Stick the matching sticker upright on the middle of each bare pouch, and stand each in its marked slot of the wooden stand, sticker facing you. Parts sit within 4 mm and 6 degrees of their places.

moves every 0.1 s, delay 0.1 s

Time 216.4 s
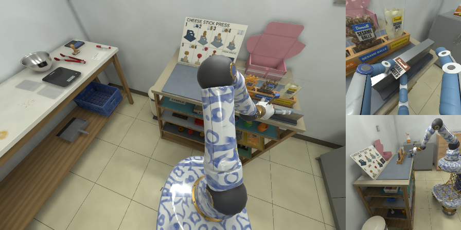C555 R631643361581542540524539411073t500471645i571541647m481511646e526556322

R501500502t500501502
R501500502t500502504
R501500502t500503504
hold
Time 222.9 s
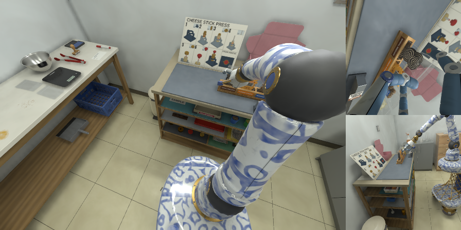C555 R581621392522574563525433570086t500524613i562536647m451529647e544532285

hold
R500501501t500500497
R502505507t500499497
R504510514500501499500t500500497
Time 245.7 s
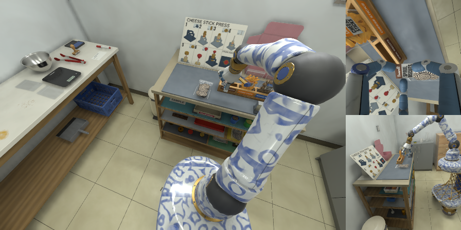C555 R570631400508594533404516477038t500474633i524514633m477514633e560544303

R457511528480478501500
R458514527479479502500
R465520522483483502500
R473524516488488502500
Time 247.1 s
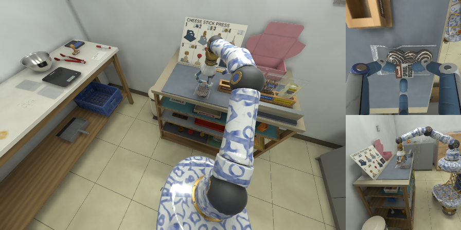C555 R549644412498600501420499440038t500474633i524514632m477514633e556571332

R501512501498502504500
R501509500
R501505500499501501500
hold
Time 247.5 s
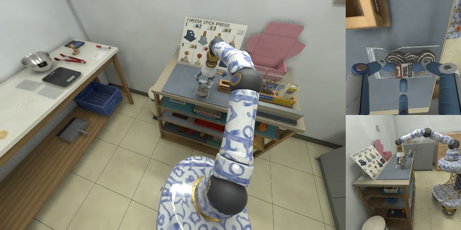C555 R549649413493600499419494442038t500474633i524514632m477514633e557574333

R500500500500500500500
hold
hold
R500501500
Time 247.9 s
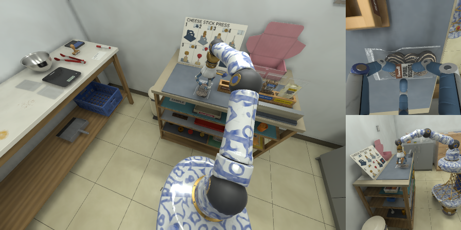C555 R549649413493600498418493443038t500474633i524514632m477514633e557575333

R500502500
R500503499
hold
R501501500
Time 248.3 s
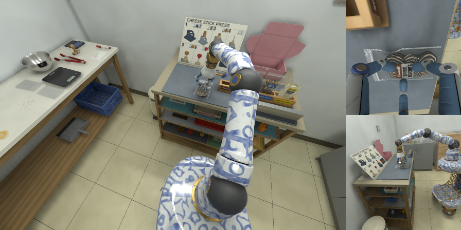C555 R549650412493600498418493443038t500474633i524514632m477514633e557575333

hold
R500500500
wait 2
R500500500
R500501500
R500501500500500499500
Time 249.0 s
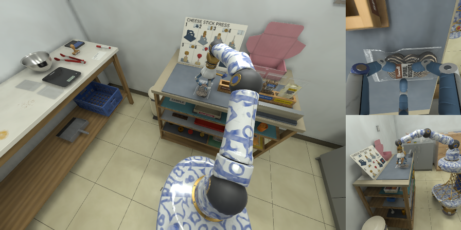C555 R549650413493600498418493443038t500474633i524514632m477514633e557575333

hold
hold
R500501499
R500501499500500501500
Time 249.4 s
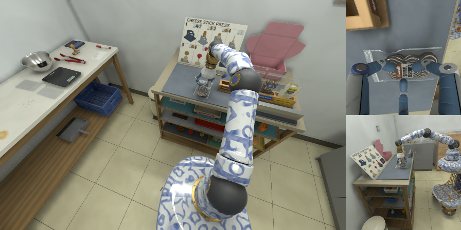C555 R549651413494600498418494443038t500474633i524514632m477514633e557575333

R500501500t500502500
hold
R500500500
hold
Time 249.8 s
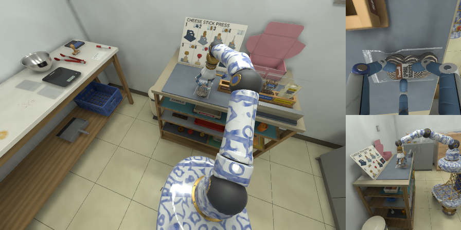C555 R549651413493600498418493443036t500475633i523513632m477514633e557575333

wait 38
Rt500499500i501500500m499500500
Rt500495502i503502502m496502502
R500500499t500492503i506503503m494503503
Rt500492502i506504503m493504503
Rt500493501i506503503
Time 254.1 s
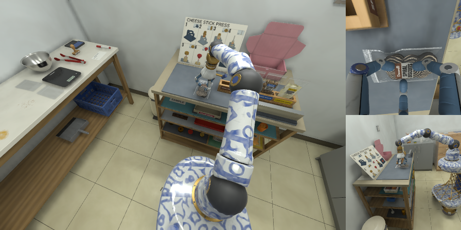C555 R549651412493600498418493443044t500471634i526515634m474515635e557575333

Rt500495500i503502501
hold
R499499499t500498500
R499499498
R500498498
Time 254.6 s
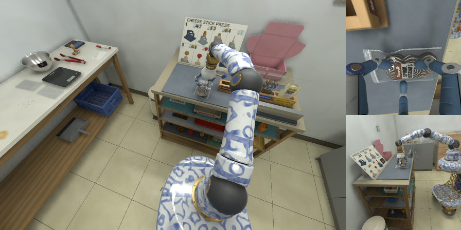C555 R549651412493600498418493443054t500464635i530517635m470518636e557574333

R502495498500498497500t500500501
R504491498500496492500t500501501
R507490497499496487500
R511491495496498485500
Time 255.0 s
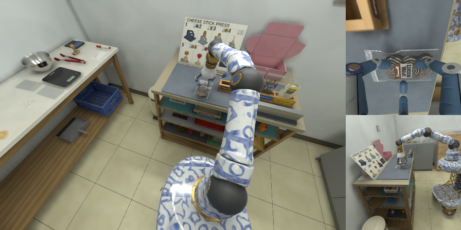C555 R550648411501600498420499440054t500464636i530517635m470518636e554571332

R513495495495499487500t500501500
R511499496496500490500
R507503497498500493500
R504505498
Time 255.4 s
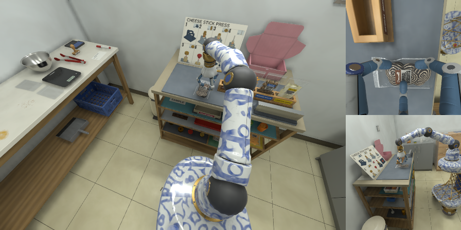C555 R556647409517598492422509439054t500465636i530517636m470518636e550572333

R502505499
hold
R500498500
R500493500
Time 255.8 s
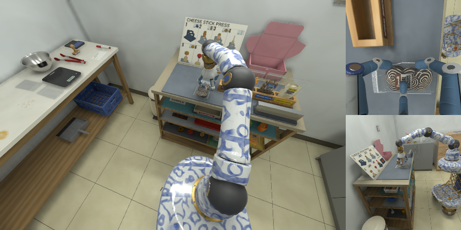C555 R556649409519598492422510438054t500465636i530517636m470518636e550572334

R500488500
R500485500
R500488500
R500494500
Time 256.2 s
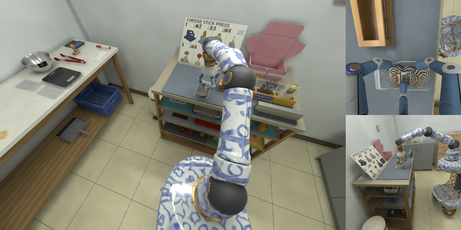C555 R556644409519598492422510438054t500465636i530517636m470518636e550571333

hold
hold
hold
R498492500500502500500
R496485501502507499500
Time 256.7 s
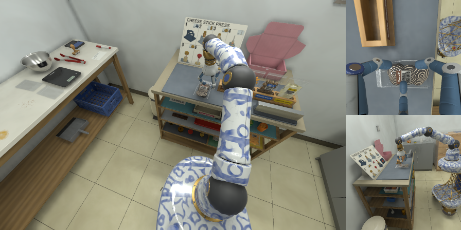C555 R556643409519598492422510439054t500465636i530517636m470518636e549571333

R496487501505517499500
R498493500508527500500
R498496500510535500500
R498496501511538500500
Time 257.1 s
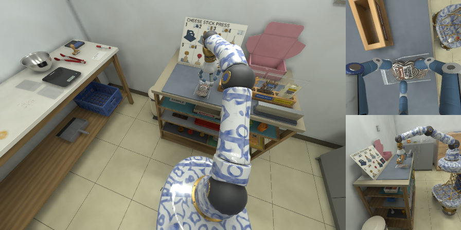C555 R555639409518598494410514458054t500465636i530517636m470518636e548569332

R497497501511539501500
R498498500511539501500
R497498500511540502500
R497498500510540503500
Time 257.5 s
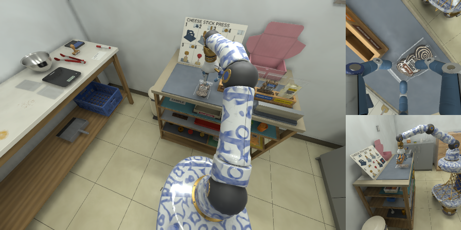C555 R554637410516599500404515521054t500465636i530517636m470518636e547564329

R498498500510540503500
R498498500510540503500
R497498501510539504500
R497499501509540505500
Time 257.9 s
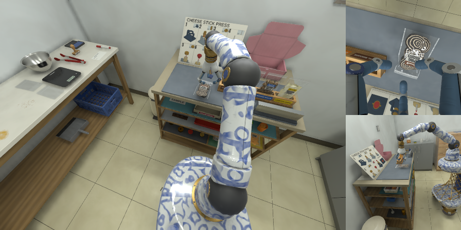C555 R552637410513599505431505572054t500465636i530517636m470518636e545560326

R498499500509540505500
R497499500508540505500
R496498500508539506500
R496499501508538507500
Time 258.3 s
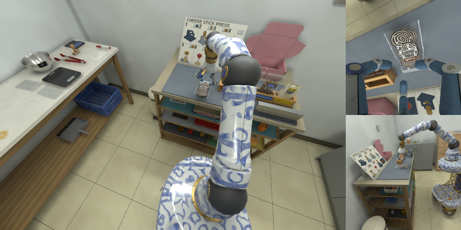C555 R551636411510599510481492598054t500465636i530517636m470518636e542557324

R497499501507535507500
R497499501506531506500
R496499501504522504500
R494499501503514503500
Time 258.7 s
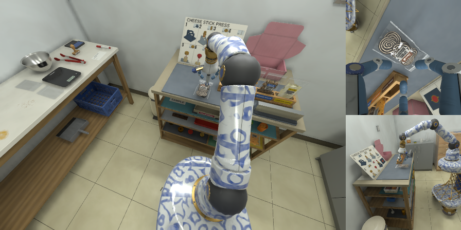C555 R550636411507599514526484595054t500465636i530517636m470518636e541555322

Re501500499
R498500500
R500500500500500500500
hold
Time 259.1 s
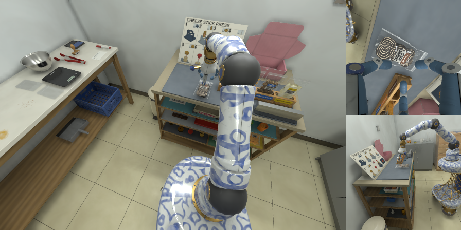C555 R548636411507599516538483591054t500465636i530517636m470518636e540555322

hold
Rt500494505i505503505m495503505
Rt500482510i518510511m482510511
Rt500464512i531518512m469517512
Rt500465507i530517507m470517507
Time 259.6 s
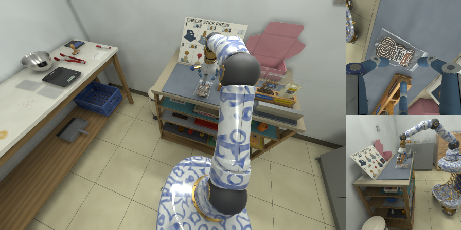C555 R548636412507598516538483591077t500454643i541523644m459524644e540555322

Rt500471501i524514501m475514501
Rt500485498i513508498m487508498
hold
hold
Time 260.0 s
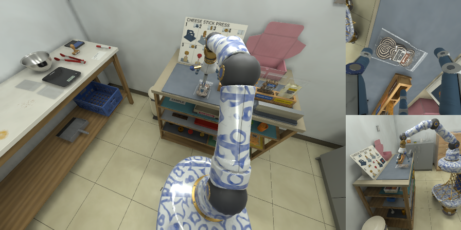C555 R548636412507598516538483591142t500419647i570541647m430541647e540555322

Rt500503500i499499499m500500499
Rt500509502m502499499
Rt500524507i498498500m502499500
Rt500524505i496497500m504498500
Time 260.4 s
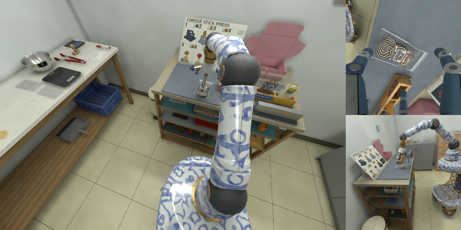C555 R548636412507598516538483591141t500424648i569540646m431540646e540555322

Rt500525504i495497501m505497501
Rt500529500i495497501
Rt500530496i494497500m505497500
Rt500530493m505497500
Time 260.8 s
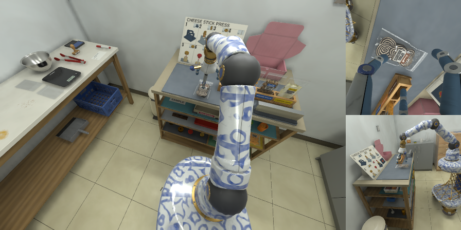C555 R548636412507598516538483591105t500464652i563536647m436537647e540555322

Rt500529489i495498500m505497500
Rt500527486i496498500m505497500
Rt500525484
Rt500522481
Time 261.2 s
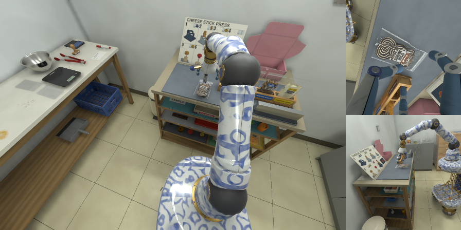C555 R548636412507598516538483591073t500499637i557533647m443533647e540555322

Rt500506499
Rt500510497
Rt500513488
Rt500516481
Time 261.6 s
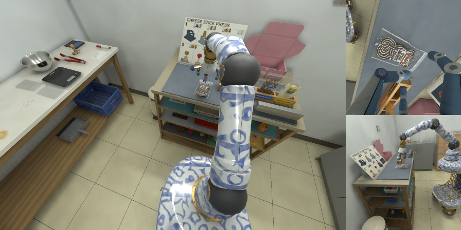C555 R548636412507598516538483591082t500515628i557533647m443533647e540555322

Rt500514480
Rt500508486
Rt500504489
Rt500500496
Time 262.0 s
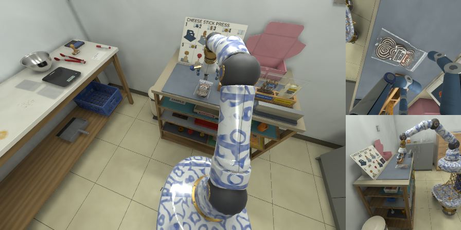C555 R548636412507598516538483591091t500528606i557533647m443533647e540555322

Rt500499498
Rt500499498
Rt500499497
Rt500500497
Rt500500496
R500501500
R499507499
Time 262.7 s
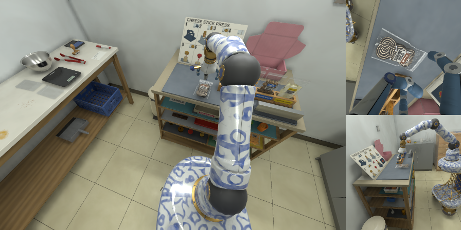C555 R548636412507598516538483591090t500527600i557533647m443533647e540555322

R499515499
R499520500t500500501
R499522500
R499520500
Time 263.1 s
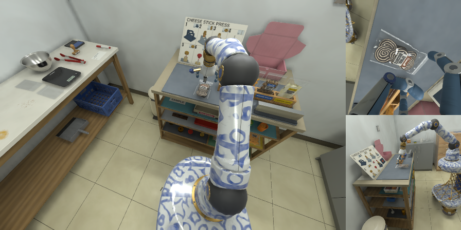C555 R548641411507599516538483591090t500528599i557533647m443533647e540556323

R499517500500499500500
R500515500t500499498
R500514500
R500513500t500499498
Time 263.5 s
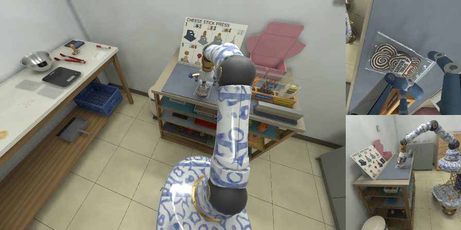C555 R547649411507599516537483591090t500527599i557533647m443533647e540559325

R500512499
R500508500
hold
hold
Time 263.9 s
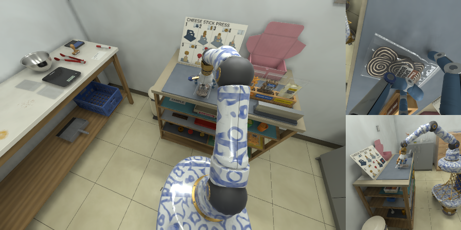C555 R547654411507599516537483591089t500526597i557533647m443533647e540560326

Rt500501501
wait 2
Rt500501502
hold
Ri489493500m511493500
Rt500499498i484491501m516491501
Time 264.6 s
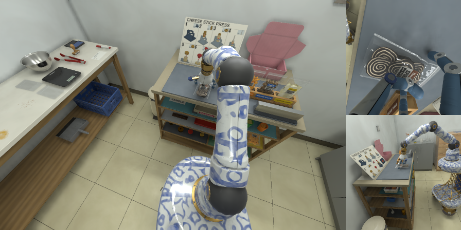C555 R547654411507599516537483591088t500528600i555532647m445532647e540560326

Ri484491501m516491501
Ri488493499m511493499
Rt500499499i493496499m507496499
hold
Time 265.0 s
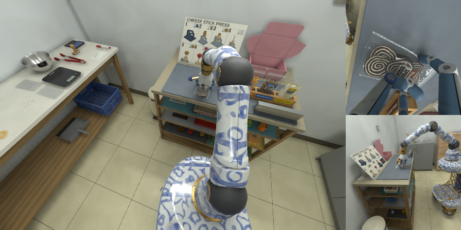C555 R547654411507599516537483591063t500527598i540522647m460523647e540560326

hold
hold
Rt500501501
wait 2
Rt500501502
hold
Rt500500503
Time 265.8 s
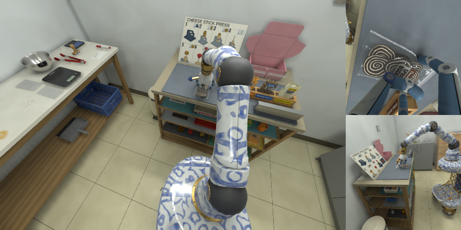C555 R547654411507599516537483591063t500528602i539522647m461522647e540560326

hold
Rt500500502
hold
hold
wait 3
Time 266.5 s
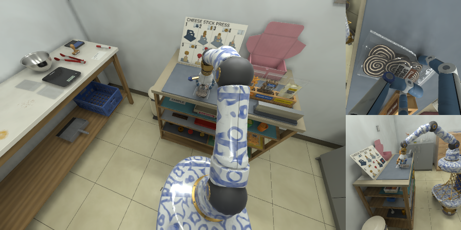C555 R547654411507599516537483591063t500528602i539522647m461522647e540560326

hold
hold
hold
hold
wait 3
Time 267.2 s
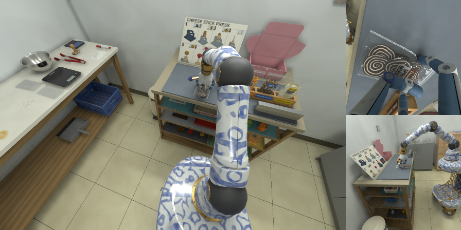C555 R547654411507599516537483591063t500528602i539522647m461522647e540560326

R500490499
R500479499
R500466500
R500458500501500500500
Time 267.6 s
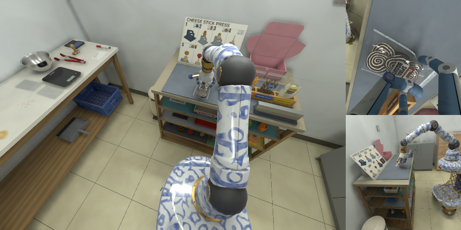C555 R547648411507598516537483591063t500528602i539522647m461522647e540558325

R500451499508500500500
R500448497516499500500
R502447497519499501500
R506449496518498502500
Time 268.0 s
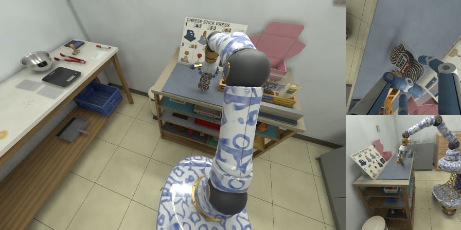C555 R548625411506594534536466587062t500528602i539522647m461522647e540545311

R520460491511498501500
R535472485505499498500
R545486483502500496500
R549495482502501493500
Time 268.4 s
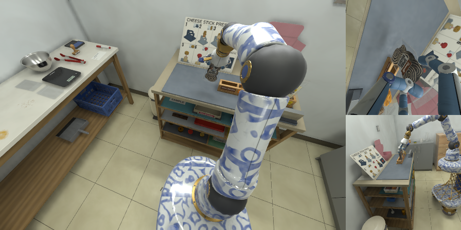C555 R560612407508589545534456583062t500528602i539522647m461522647e544538299

R550503485508501490500
R548509491514501488500
R541512501515501490500
R532515511513500493500
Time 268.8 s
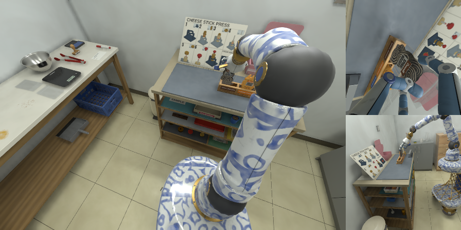C555 R580614403521579557528439574062t500528602i539522647m461522647e546536294

R521514515508500496500
R512510513
R504505508
R501502504
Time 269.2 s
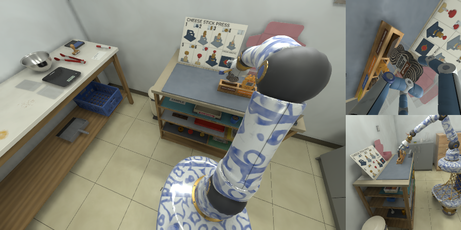C555 R586619408523574563526433570062t500528602i539522647m461522647e548538297

hold
hold
hold
hold
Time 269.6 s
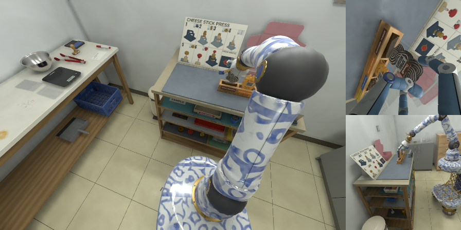C555 R586619409523574563526433570062t500528602i539522647m461522647e548538298

hold
hold
hold
hold
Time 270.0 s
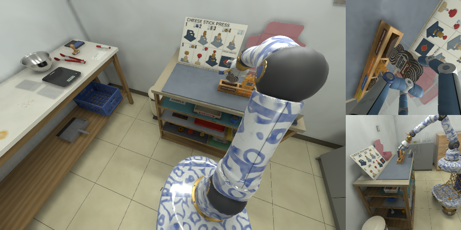C555 R586619409523574563526433570062t500528602i539522647m461522647e548538298

hold
hold
hold
hold
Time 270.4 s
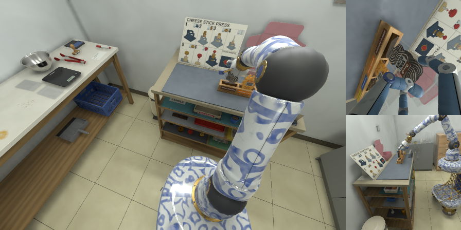C555 R586619409523574563526433570062t500528602i539522647m461522647e548538298

hold
hold
hold
hold
